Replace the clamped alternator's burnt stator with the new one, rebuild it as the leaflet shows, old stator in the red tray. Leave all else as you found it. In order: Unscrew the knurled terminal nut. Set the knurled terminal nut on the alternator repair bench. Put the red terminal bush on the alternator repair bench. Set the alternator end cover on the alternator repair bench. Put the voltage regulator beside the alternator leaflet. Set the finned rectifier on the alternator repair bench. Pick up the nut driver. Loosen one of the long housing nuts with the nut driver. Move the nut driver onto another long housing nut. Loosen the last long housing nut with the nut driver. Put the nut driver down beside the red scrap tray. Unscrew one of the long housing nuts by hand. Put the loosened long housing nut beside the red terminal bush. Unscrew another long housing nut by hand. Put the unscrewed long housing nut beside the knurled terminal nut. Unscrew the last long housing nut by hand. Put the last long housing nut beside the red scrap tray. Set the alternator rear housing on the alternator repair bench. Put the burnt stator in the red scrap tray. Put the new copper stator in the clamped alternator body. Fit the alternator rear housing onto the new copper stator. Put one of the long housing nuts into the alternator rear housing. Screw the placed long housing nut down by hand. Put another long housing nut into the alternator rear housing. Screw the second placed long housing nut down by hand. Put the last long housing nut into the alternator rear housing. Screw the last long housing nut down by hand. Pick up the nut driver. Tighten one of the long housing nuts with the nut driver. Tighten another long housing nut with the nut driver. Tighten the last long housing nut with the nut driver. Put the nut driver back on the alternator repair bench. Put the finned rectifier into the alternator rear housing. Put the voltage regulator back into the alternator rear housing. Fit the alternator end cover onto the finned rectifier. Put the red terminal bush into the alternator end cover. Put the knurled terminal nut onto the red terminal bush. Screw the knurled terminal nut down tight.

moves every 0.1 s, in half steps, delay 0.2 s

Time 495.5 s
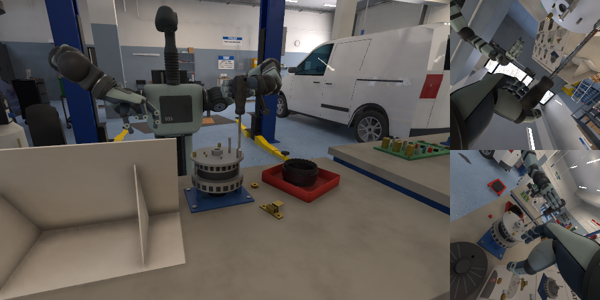C519 R442535401521598504596479520053t513507604i520572605m506572606r492534555e367490451 L509513406503501400600500503042t513488604i517433605m503433605r489433602e549494520

L492500502500466500500
L492500502500464500500
L494500501500466502500e479478486
L494500501500468502500
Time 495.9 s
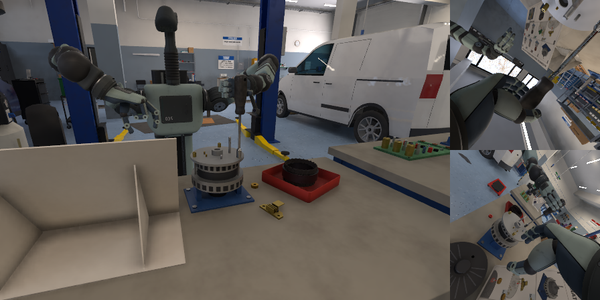C519 R442535401521598504596479520053t513507604i520572605m506572606r492534555e367490451 L508513406525501403597500525042t513488604i517433605m503433605r489433602e546490521

L495502503500470500500
L495500503500478500500
L496498503500486500500
L500498502500492500500
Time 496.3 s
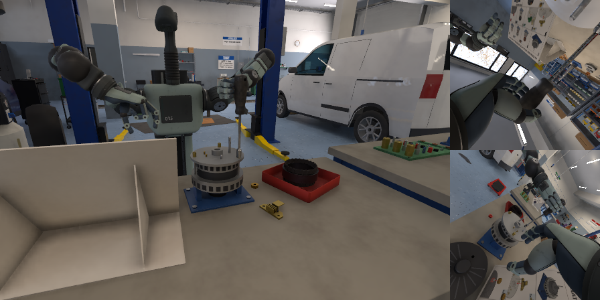C519 R442535401521598504596479520053t513507604i520572605m506572606r492534555e367490451 L508513406544501410590501544042t513488604i517433605m503433605r489433602e541484519

hold
hold
Lt500498500i501501500m500501500r500502500
Lt500495500i501504500m500504500r500505500
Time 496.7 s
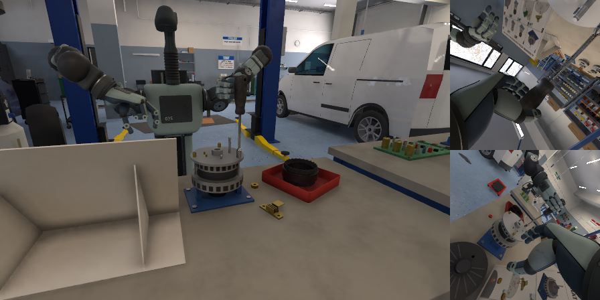C519 R442535401521598504596479520053t513507604i520572605m506572606r492534555e367490451 L508513406553501415585501553042t513488604i517433605m503433605r489433602e538482518

Lm500504500
Lt500496500i500505500m500505500r500505500
Lt500496500i500504500m500504500r500505500
Lt500496500i500504500m500504500r500505500
Lt500501500i500504500m500504500r501500500
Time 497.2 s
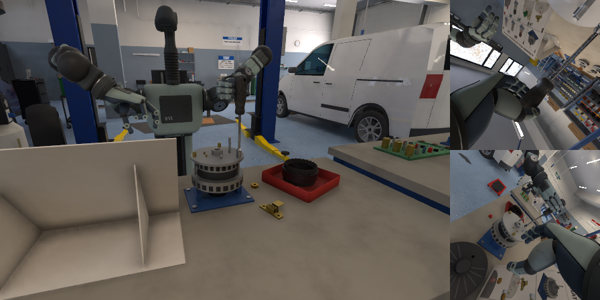C519 R442535401521598504596479520053t513507604i520572605m506572606r492534555e367490451 L508513406553501415585500553034t513483604i518437605m503437605r489438602e538482518

Li500504500m500504500
Lm500499500r500499500
Li500504500
Lt501489498m500503499r500501500
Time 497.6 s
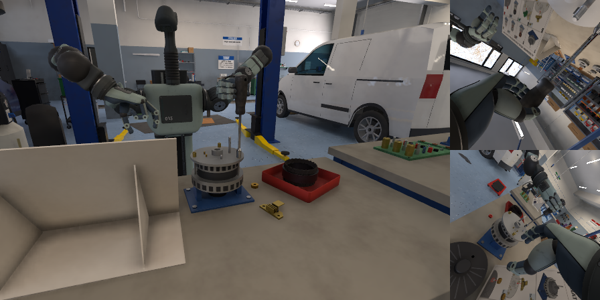C519 R442535401521598504596479520053t513507604i520572605m506572606r492534555e367490451 L508513406553501415585500553030t513484605i518441605m503441605r490440602e538482518

Lt503470491i499514496m500510498r500504499
Lt505456479i499523490m501514495r501507498
Lt506454475i499527487m501515494r500507498
Lt506454474i498528487m501517493
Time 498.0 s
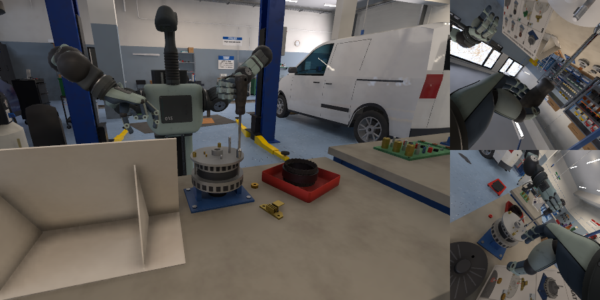C519 R442535401521598504596479520053t513507604i520572605m506572606r492534555e367490451 L508513406553501415585500553027t513482604i518443605m503442605r490440602e538482518

Li498528487
hold
hold
hold
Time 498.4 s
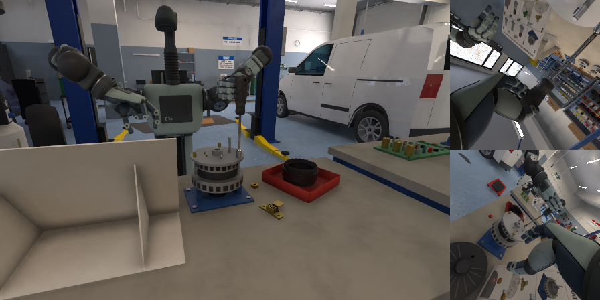C519 R442535401521598504596479520053t513507604i520572605m506572606r492534555e367490451 L508513406553501415585500553025t513481604i518444605m504443605r489442602e538482518

L500492500
L500486500502502502500
L500490500502514502500
L503498504500526500500
L507500505498534500500
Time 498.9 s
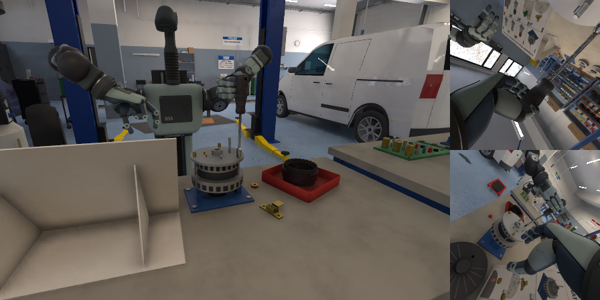C519 R442535401521598504596479520053t513507604i520572605m506572606r492534555e367490451 L508513406552502415585500552025t513481604i518444605m504443605r489442602e538482518

L505500505498536500500
L505500503498538500500
L502500502498536500500
L502500502500524500500
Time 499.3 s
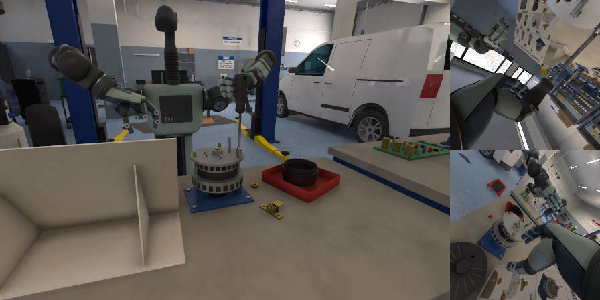C519 R442535401521598504596479520053t513507604i520572605m506572606r492534555e367490451 L508512406534502406594500534025t513480604i518443605m504442606r489440602e544487521

Lt506456475i499530486m500519492r501508498
hold
hold
L500498500498520500500
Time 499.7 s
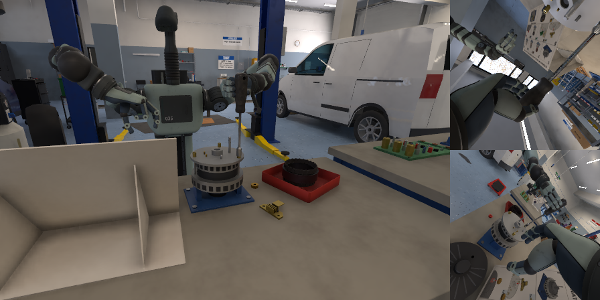C519 R442535401521598504596479520053t513507604i520572605m506572606r492534555e367490451 L509512406519502402598500519025t513480604i518442606m503441606r489440602e547490522

L500498502498534500500
L502498502498528500500
hold
Lt507457476i500532485m503520490r501509498
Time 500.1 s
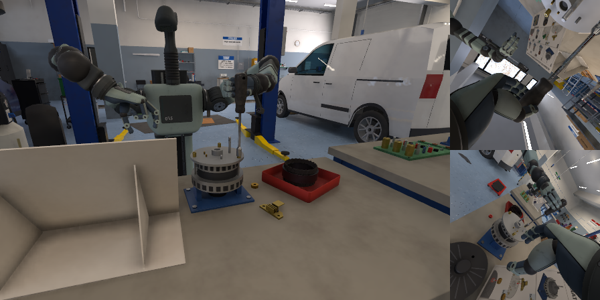C519 R442535401521598504596479520053t513507604i520572605m506572606r492534555e367490451 L509513406509502400600500509025t512479604i517442606m502441606r489440602e548492521

hold
L496498501500508502500
L500500500500520502500
L502500502500532500500
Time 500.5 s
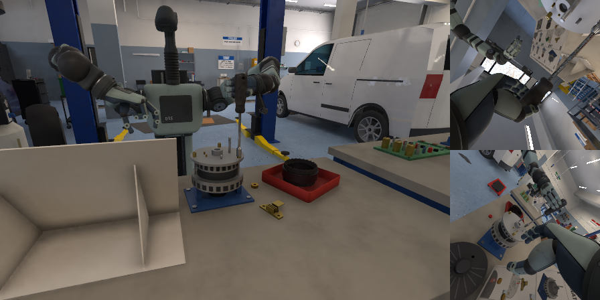C519 R442535401521598504596479520053t513507604i520572605m506572606r492534555e367490451 L509512406505501400600500505025t513479604i517442606m504441606r489440603e548493521

L500500502500526500500
hold
L496500501500506500500
hold
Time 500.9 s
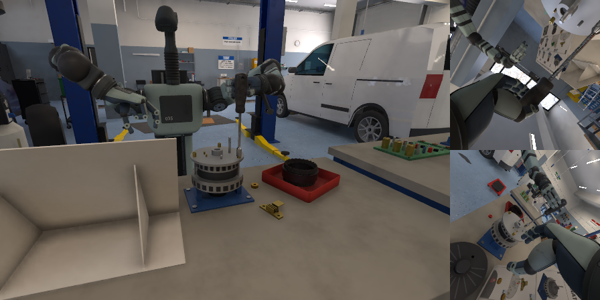C519 R442535401521598504596479520053t513507604i520572605m506572606r492534555e367490451 L509512406492501400600500492025t513479604i518442606m505441606r490440603e549496519

L498500500500508500500
L498500500500520500500
L500500500500532500500
L500502502500526500500
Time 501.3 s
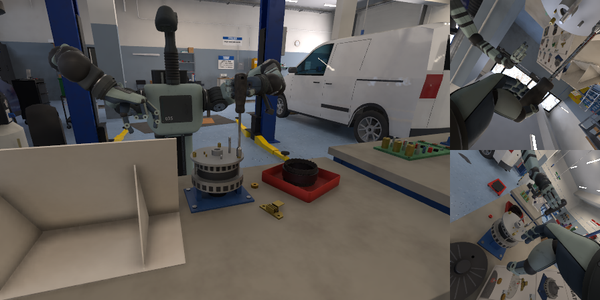C519 R442535401521598504596479520053t513507604i520572605m506572606r492534555e367490451 L509512406491501400600500491025t513479604i518442606m505441606r490440603e549496518

L498500502500514500500
hold
hold
L498500500500520500500
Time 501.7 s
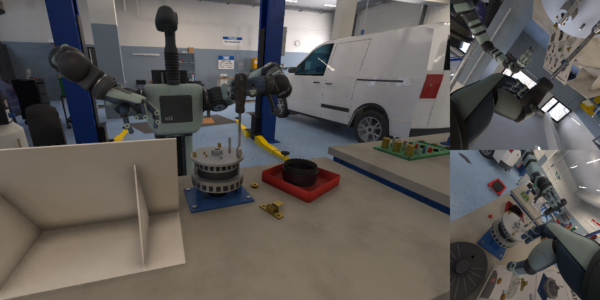C519 R442535401521598504596479520053t513507604i520572605m506572606r492534555e367490451 L509512406478501402598500478025t513479604i518442606m505441606r490440603e549499515

L500500500500534500500t505457477m499521490
L500502500500528500500
hold
hold
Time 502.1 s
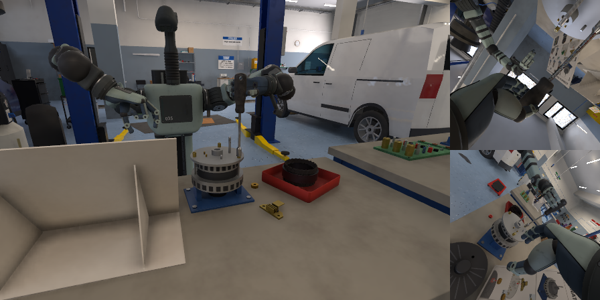C519 R442535401521598504596479520053t513507604i520572605m506572606r492534555e367490451 L509512406468501405595500468026t513480604i518442606m504441606r490440603e549503511

L496498503500522500500
L500500500500534500500
L500502500500528500500
hold
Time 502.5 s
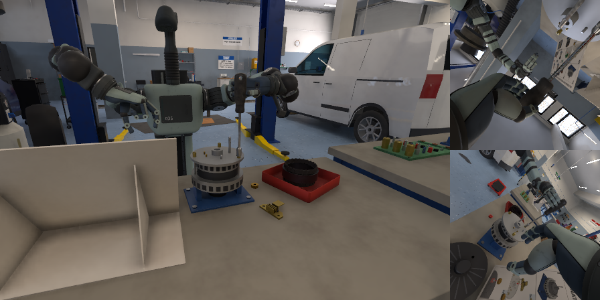C519 R442534401521598504596479520053t513507604i520572605m506572606r492534555e367490451 L509512406461502408592500461026t513480604i518442606m503441606r490440603e549506507

hold
hold
L494498501500522500500
L496500501500534500500
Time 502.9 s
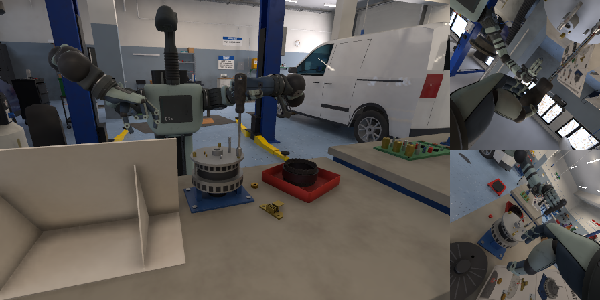C519 R442535401521598504596479520053t513507604i520572605m506572606r492534555e367490451 L509512406452501412588500452025t513479604i518442606m503441606r489440603e548512502

L498502500498526500500
hold
hold
L495502505
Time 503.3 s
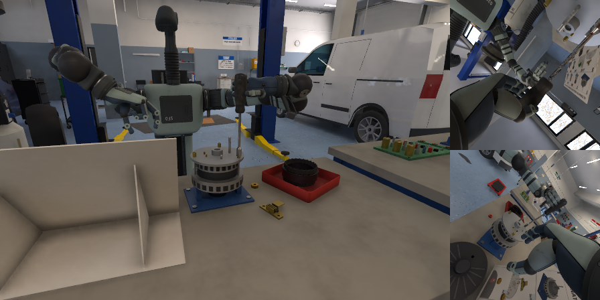C519 R443535401521598504596479520053t513507604i520572605m506572606r492534555e367490451 L510512406441501419581500441026t513479604i518441606m503441607r489440603e543521494

L494500501500508500500
L496500499502522498500t506458478i499532484m501521489r501509497
L496500501502532500500
L496502503500528502500
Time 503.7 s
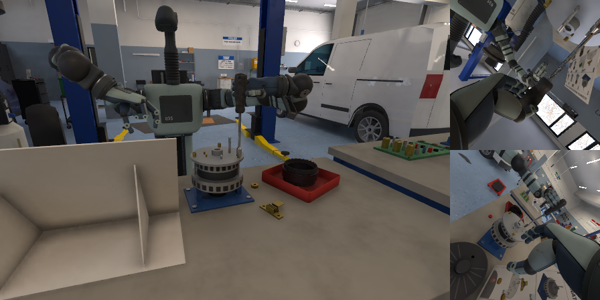C519 R442535401521598504596479520053t513507604i520572605m506572606r492534555e367490451 L510512406440501420580500440026t513479604i518441606m503441607r489440603e543522493

L495502505
hold
hold
L496502501502518500500
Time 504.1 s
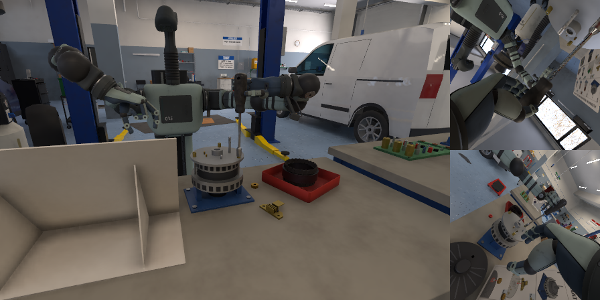C519 R442535401521598504596479520053t513507604i520572605m506572606r492534555e367490451 L510512405429501429571500429026t513479604i517441606m501441606r490440602e535525485

L496502503502524500500
L491502508501520504500t505459479m503522488
hold
L494500509
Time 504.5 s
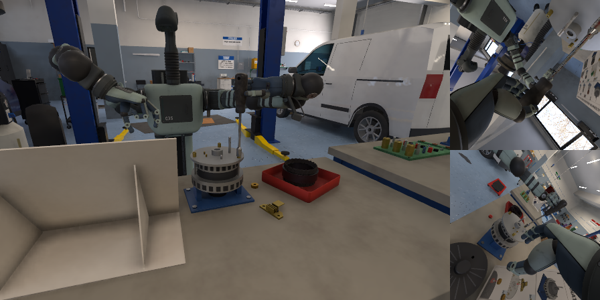C519 R442534401521598504596479520053t513507604i520572605m506572606r492534555e367490451 L510512405425502434566500425025t513479603i517441606m501441606r489440602e527523480

hold
hold
Lt504464484i499528488m501519492r500507498
Lt501484496i500513497m500509497r500503499
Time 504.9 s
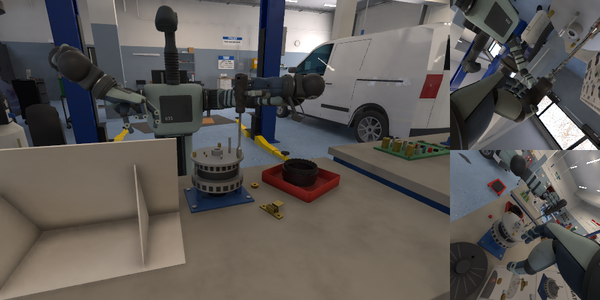C519 R442535401521598504596479520053t513507604i520572605m506572606r492534555e367490451 L510512405423501436564500423026t513479603i517441606m503441606r490440602e524522479

Lt499500500i499500500m499500500r501500500
Lt499501500i498500500m500500499r500499500
Lt500501500i499500499m500500499
L494500509i499500499m501500499r500499500
